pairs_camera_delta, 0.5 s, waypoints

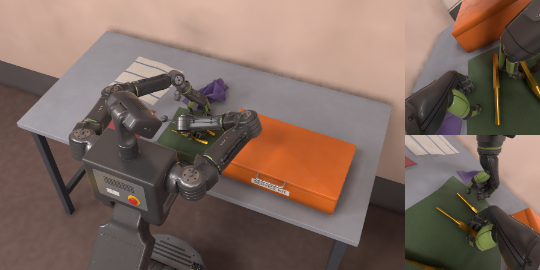R -43 11 2082, 2 66 75, 41 -69 60, 14, tips 16 36 122, 21 64 125, 4 65 124, -12 63 122, -27 64 110. L -20 -94 2174, -3 71 70, -100 -7 4, 35, tips 15 -21 125, 21 -72 125, 4 -71 126, -12 -72 121, -28 -75 109. Base. Camera 1562, -2 -67 -74

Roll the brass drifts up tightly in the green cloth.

R: position x=-2 y=+5 z=-2 rotation rx=-0.3 ry=+1.0 rz=+0.8 grip=-14 thumb thumb_x=+1 thumb_y=+14 thumb_z=-4 index index_x=-1 index_y=-10 index_z=-3 middle middle_x=+0 middle_y=-6 middle_z=-2 ring ring_x=+0 ring_y=-3 ring_z=-1 little little_x=+0 little_y=-2 little_z=+0 | L: position x=+0 y=+1 z=+1 rotation rx=+0.0 ry=-0.1 rz=+0.0 grip=+1 thumb thumb_x=+0 thumb_y=+0 thumb_z=+0 index index_x=+0 index_y=+1 index_z=+0 middle middle_x=+0 middle_y=-2 middle_z=+0 ring ring_x=+0 ring_y=+0 ring_z=+0 little little_x=+0 little_y=+0 little_z=+0 | base forward=+0 left=+0 turn_left=+0.0
